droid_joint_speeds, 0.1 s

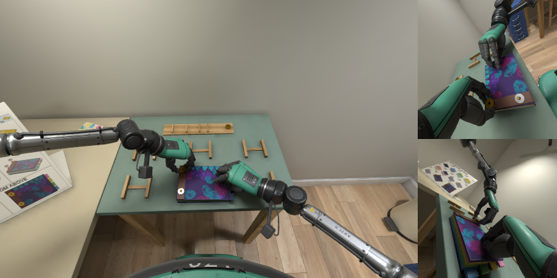R joints -6 43 -33 111 -65 18 89, 361 -35 38, 35 55 -76, 39 65 65, 0, tips 14 48 122, 23 53 127, 4 51 126, -13 47 122, -27 49 109. L joints 77 54 -105 110 81 -33 -17, 399 89 48, 0 2 -100, -33 95 2, 15, tips 15 -31 124, 24 -64 125, 6 -60 125, -10 -40 60, -21 -39 54. Torso joints 333. Base. Head 0 48. Camera 97 0 565, 64 0 -77, 0 -100 0

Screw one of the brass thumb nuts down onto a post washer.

[0.00, 0.00, 0.01, 0.00, 0.01, 0.01, -0.01, 1.00, 0.000, 0.000, 0.000, 0.000, 0.000, 0.000, 0.000, 0.000, 0.000, 0.000, 0.000, 0.000, 0.000, 0.000, 0.000, -0.20, -0.25, 0.34, -0.51, 1.12, -0.71, -2.10, 0.99, -0.006, -0.011, 0.000, 0.000, 0.000, 0.000, 0.000, 0.012, 0.000, 0.001, -0.009, -0.014, 0.000, 0.000, 0.000, 0.000, 0.000, 0.000, 0.00, 0.00, 0.00]
